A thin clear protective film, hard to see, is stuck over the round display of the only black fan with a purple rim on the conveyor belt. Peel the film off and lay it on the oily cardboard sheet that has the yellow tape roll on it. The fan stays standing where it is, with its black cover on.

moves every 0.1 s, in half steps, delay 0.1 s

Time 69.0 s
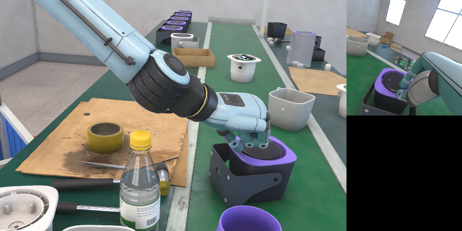C524 R539584406529589535593465512000t518542648i519565650m507552588r488548578l475546571e406486396

R496502499504498501500t500506500
hold
R494502501503498502500t500506500
Rt502518493i503479492m500500498r500500498l500500499
R497500500t504532484i507464482m500500496r500500496l500500497
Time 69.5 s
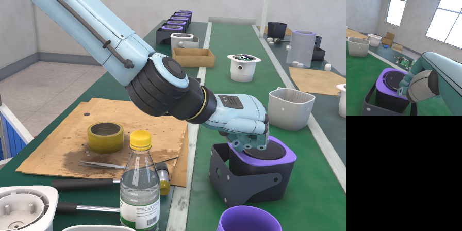C524 R538584406528588538593465513000t518547649i520564650m507552588r488548578l475546571e406486396

Rt505539478i508456474l501500497
Rt505540478i506459475m500500496r500500496l501501497
Rt507542477i509458474m500500496r500500497l501501497
Rm500500496r500500497l501501497
Rt507538480i508461477m500500496r500501497l500501497
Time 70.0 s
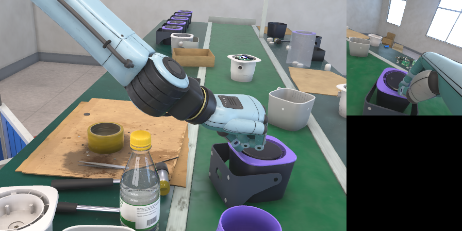C524 R538584406527588538593466513000t517549647i520560649m507552582r488548573l475547567e406486396

R500496500t506531486i507468483m500500496r500501497l500500497
R500494500t505526489i505473487r500501497l500500497
R502494497500494500500m500500497r500501497l500501497
R504496495500488500500
R509498492500478500500m500501498r499501498
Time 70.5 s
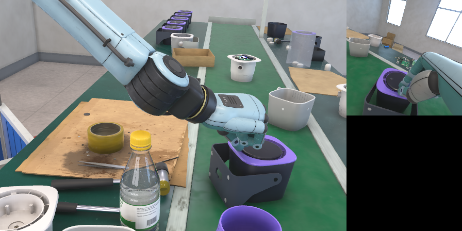C524 R538584406527588538593466513000t517548648i520560649m507552577r488549569l475548562e406486396

R511498488500468500500
R514500485500462500500
R516502485500458500500t506529487i506471485m500501499r500502499l500501500
R516500485500456500500t507534483i507465481
R519502484502454501500t506529487i506471485
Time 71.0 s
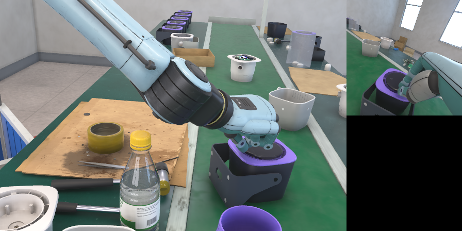C524 R540583404519588543588466532000t517548648i520560649m507553575r488550567l474549561e415488392

R520500487502454501500t506526489i505473488
R520500487502454501500t506529487i506471485
R523500490502454501500t507534483i507465481
R523500490500454500500t507529487i506471485
R523502492500454500500t507534484i507466482
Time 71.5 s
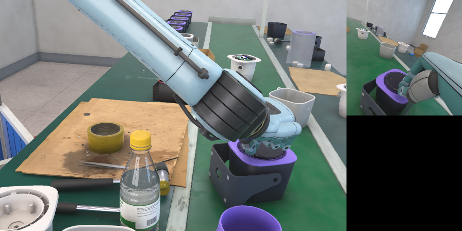C524 R543583402504588547574466558000t517548648i520560649m507554574r488552566l474550561e430493385

R523500492500454500500t508539479i508461477
R522502494502454501500t509544475i510457472
R522500494502456501500i510457473
R522500497502456501500t508537481i508463479m500500499r500500499l500500499
R524500498500454500500t508533484i507466482
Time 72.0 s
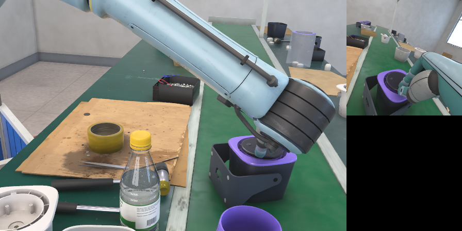C524 R547583400490588545552466578000t517549647i520560649m507554574r488552566l474550561e445503380

R523502500500454500500t508534484
R523502500502454501500t509539480i509461477m500500501l501500500
R523500502502456501500t510543475i510456472
R522500504500456503500t509539480i509461477
R521500506500460500500t510543475i510457472
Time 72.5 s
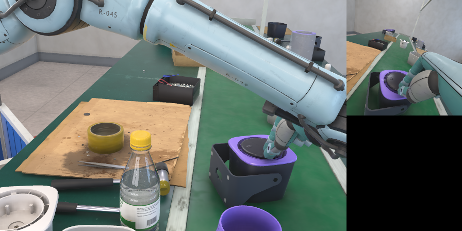C524 R551583400476588540526466590000t517549648i520560649m507554574r488551566l474550560e461514378

R516500505500468500500t510548471i511452467r500500501l500500501
R512500504500476500500t512552466i513449462
R508500503500484503500t511546472i511453468m500500499r499501500
Rt509539479i509458475m500501497r499501498l500501498
Rt509532485i508464481r500501497
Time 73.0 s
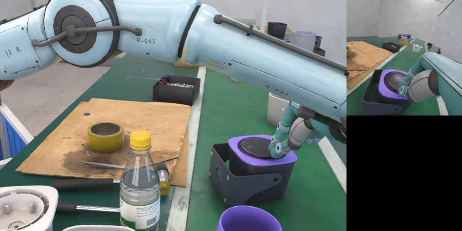C524 R554583400468588534506466594000t517550647i520561649m507554574r488551566l473550561e471524379

R500500500500498500500t508525489i506471486r500501498
Rt508525490i506472487m500499501r500501500l501499500
Ri505473487m500499502r500500501l501499501
hold
Rm499496506r500499501l501500501
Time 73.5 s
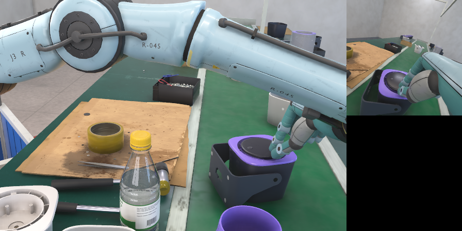C524 R554583401467588533504466594000t517548648i520560649m507554573r488552565l473550559e472526379

Rt507527489m499500511
Rm500501511
Rm500502512
Rm500503512
Rm499504512
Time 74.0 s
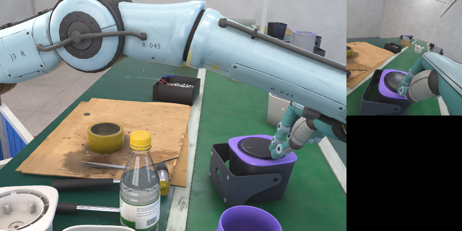C524 R554583401467588533504466594000t517549648i521560649m507553586r488551566l474550560e472526379

Rm499506513
Rm500507512
Rm500508512
Rm500510512
Rm499511511
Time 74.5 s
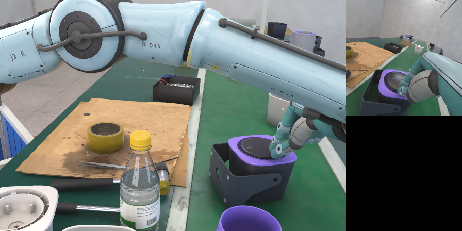C524 R554583401467588533504466594000t517549648i521560649m506562607r488551566l474550560e472526379

hold
hold
Rm500489502
Rm500499506
Rm500512509
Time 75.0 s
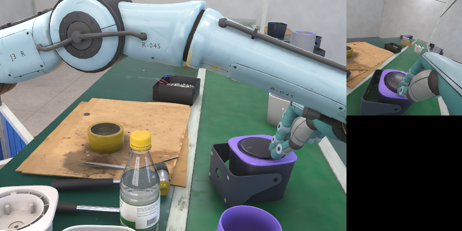C524 R554583401467588533504466594000t517549648i521560649m505570619r488551566l474550560e472526379

Rm500515510
Rm500512508
Rm500507507
Rm500506506
Rm500505506
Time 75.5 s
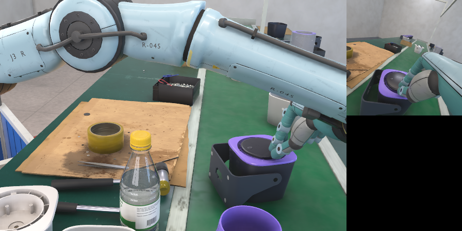C524 R554583401467588533504466594006t517549648i521560649m505584633r488551566l474550560e472526379

hold
hold
Rm500501505
Rm500505505
Rm500506505
Rm500508504
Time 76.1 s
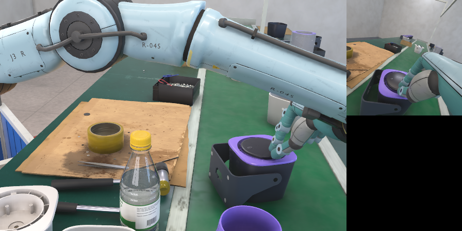C524 R554583401467588533504466594010t517548648i521560649m505592643r488551566l474550560e472526379

Rm500507504
Rm500507504
hold
hold
hold
R498498503490500497500
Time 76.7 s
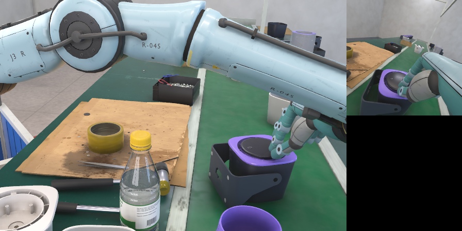C524 R554583401467588533504466594015t517548648i521560649m505603649r488551566l474550560e472526379

R497498508479500494500
R496498512470500490500
R496498512466500489500
R496500512466500489500
R496500512469500492500
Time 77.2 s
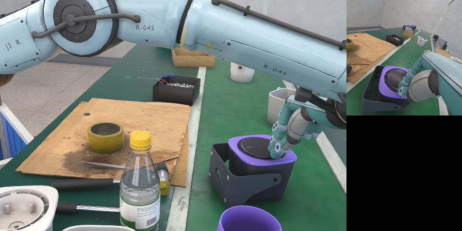C524 R554584402471594519503481598015t517548648i521560649m505603649r488551566l474550560e469521382

R498500509476500492500
R498500506482500494500
hold
hold
hold
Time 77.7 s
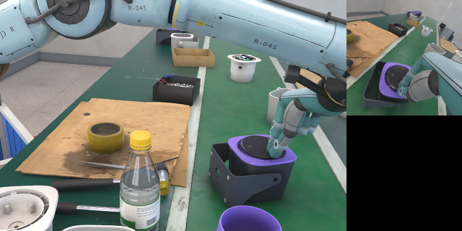C524 R554584402475597506502495600015t517548648i521560649m505603649r488551566l474550560e465516387

hold
R500500503494500498500
R499498504490500497500
R499498504488500496500
R499498504488500496500
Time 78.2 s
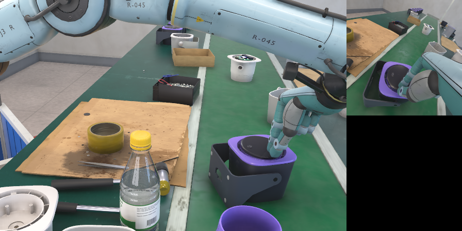C524 R554584403476597502502498600015t517548648i521560649m505603649r488551566l474550560e465515388

R499502504
R499504504494500498500
R499508502
R499510502
R500514500
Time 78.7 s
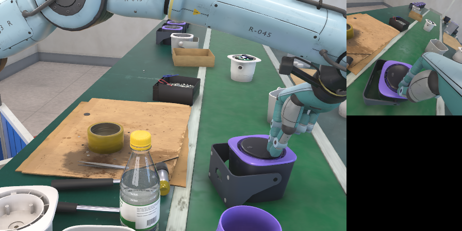C524 R554584403478597498502503600015t517548648i521560649m505602649r488551566l474550560e463513389

R500518500m500499500
Rm499500500
Rm499500501
hold
Rm498500502
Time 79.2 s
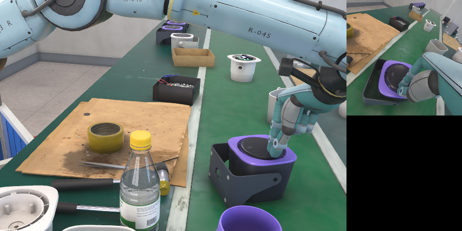C524 R554584403478598498502503600015t518548648i521560649m505602649r488551566l474550560e463513389

hold
hold
R497520500494500501500
R496522502490500500500
R496526502488500499500m500501500
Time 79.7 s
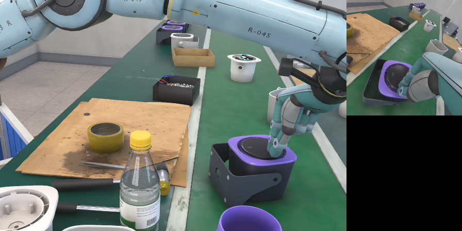C524 R554584403479598498502503600015t517548648i521560649m505602649r488551566l474550560e463513389

R496528502487500500500
R496532502487500500500
R496534502487500500500m500502502
Rm500503504
Rm499502504
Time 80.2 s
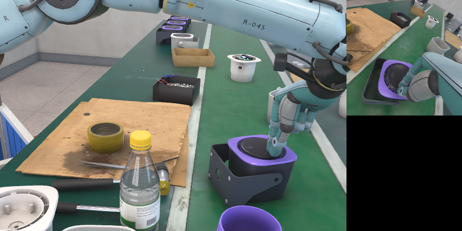C524 R554584404481598492502508600014t517548648i521560649m506601647r488551566l474550560e462511391

hold
hold
R496536499491502506500
R497534500486502505500
R496534502485500504500
R496532502483500502500
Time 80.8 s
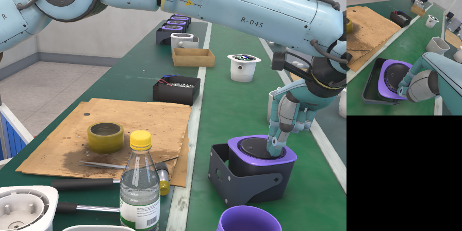C524 R554584404482598491502509600014t517548648i521560649m506601648r488551566l474550560e461510392

R496532502483500502500
R496532502480502503500m499503502
R496532502480502503500m497505504
R496530502480502503500m496504504
Rm496501504
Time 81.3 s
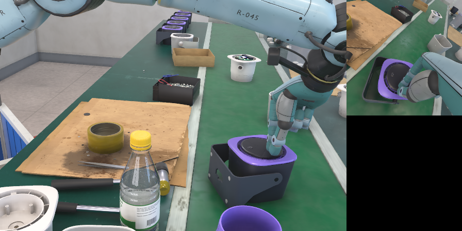C524 R553584404484598485503516599014t517548648i521560649m506600646r488551566l474550560e459509394

Rm495499504
R498532499488502506500m495498504
hold
hold
hold
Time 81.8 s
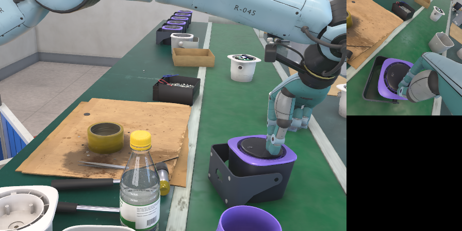C524 R553584405485597481503519598012t518547648i521559649m502595646r488551566l474550560e458508395

R496526499489502504500
R497524500488502503500
R496520502485502504500
R496518502483502502500
R496516502480500503500
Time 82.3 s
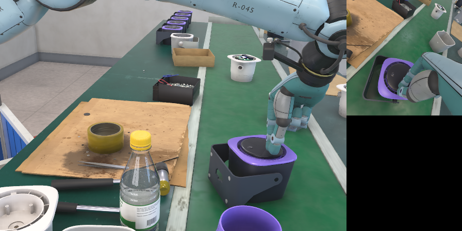C524 R553584405486597478503522597011t517547649i521559649m502594646r488551566l474550560e457507396

R495514504479500502500
R496514505479502502500
R496514505480502500500
hold
hold
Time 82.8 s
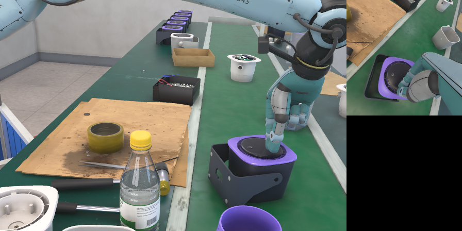C524 R553583405488594469504532595010t517547649i521559649m502592646r488551566l474550560e456505399

R497516500
hold
hold
R497516500490500503500
R496516502486500502500
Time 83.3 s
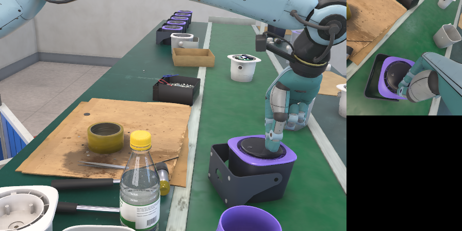C524 R553583406488593466505534594010t517547649i521559649m501591646r488551566l474550560e455505400

R496514505480500500500
R495514506477500498500
R494516508474502498500
R494516508472502497500
R496518509471502498500
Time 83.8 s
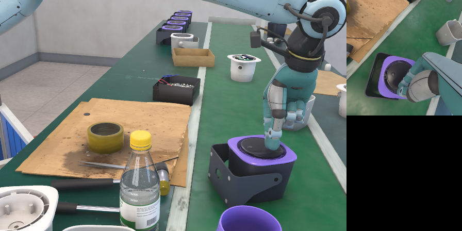C524 R553582406491590457506543590010t517547649i521559649m501591646r488551566l474550560e453503403

R496518509471500498500
R496518509470500497500
R494516508472500497500
R495518506478500499500
hold
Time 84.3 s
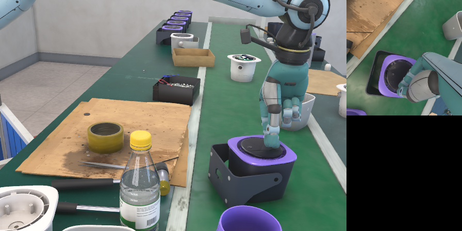C524 R552582408494582443508557582008t517547649i521559649m502587646r488551566l474550560e450501407

R497518500
hold
hold
R497518500490502503500
R496518502486502502500
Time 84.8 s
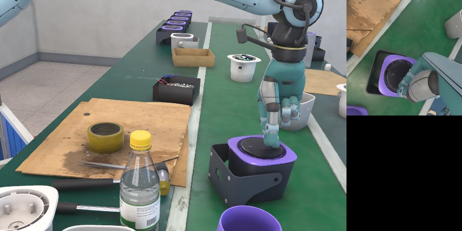C524 R552581408496580440509560580008t517547649i521559649m502587647r488551566l474550560e449501409

R496516505482500501500
R496516505480500500500
R496516505480500500500
R496516505480500500500
hold
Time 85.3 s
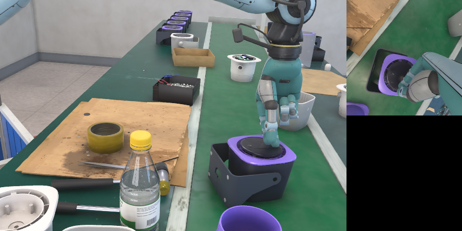C524 R552581409497576435511565575008t518547649i521559649m501587647r488551566l474550560e448500411

hold
hold
hold
R497518500489502504500
R496518502485502504500
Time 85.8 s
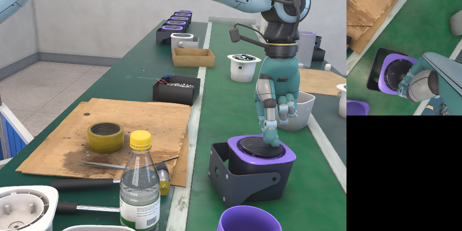C524 R552581409499573432512568572008t518547649i521559649m501587647r488551566l474550560e447500412

R496518502482502501500
R495518504480500500500
R495518504479500502500
R496518505479500502500
hold
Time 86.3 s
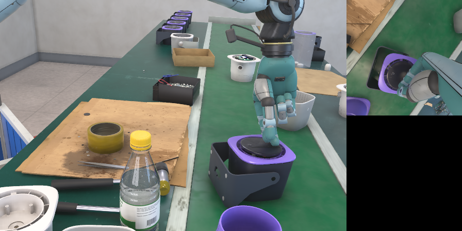C524 R552580410500568427514573567008t518547649i521559649m501587648r488551566l474550560e447500414

hold
hold
hold
R498514496495500506500
R498510496498498509500
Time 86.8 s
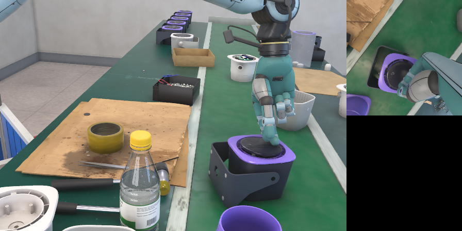C524 R552580411501564424514576564008t518547649i521559649m501586647r488551566l474550560e446500415

R500506497504496511500
R500500497509492514500m506520501
R500496497517488518500m507521502
R498494496524484521500m508522502
R499498494527484520500m510523501
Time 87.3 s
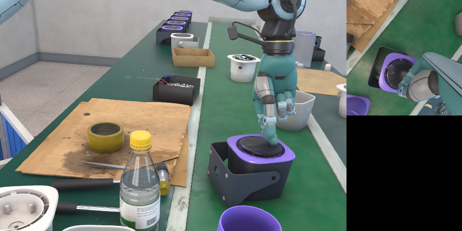C524 R552579410500569427509572569011t518547649i521559649m504594649r488551566l474550560e448500414

R499498492526484519500m509523500
R500498493522486517500m504524500
R500500493521486516500
R500498493522486517500
R500498493525484516500
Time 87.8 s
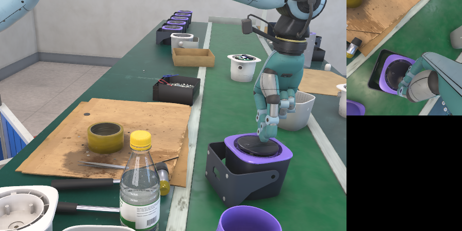C524 R552578410499581441493559581017t517547649i521559649m511606649r488551566l474550560e452502410

R499500492522486517500
R499500494518490513500
Rm500506500
Rm497498501
Rm496494501
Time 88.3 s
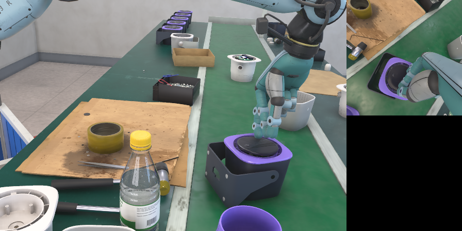C524 R552578410496588453482546587024t518547649i521559649m512618649r488551566l474550560e456505406

Rm495492501
Rm496497500
hold
R498498499502500501500
R500500497508500503500
